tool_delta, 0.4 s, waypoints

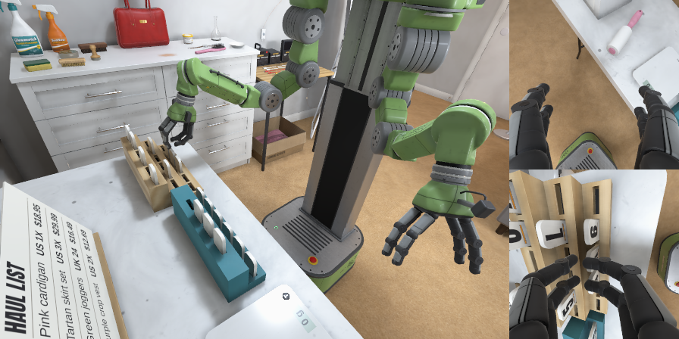R -251 514 821, -26 95 -18, 78 32 53, 8, tips 19 -31 147, 18 -7 134, -18 -7 134, -18 -31 146. L 359 424 309, -8 88 -47, -100 -8 4, 126, tips 18 74 147, 18 -74 147, -18 -74 147, -18 74 147. Base. Camera 611, 3 60 80, 100 -6 0

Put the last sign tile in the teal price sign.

R500513541500500500499t500500500i500500500m500500500r500500500 L500500500 B500500500
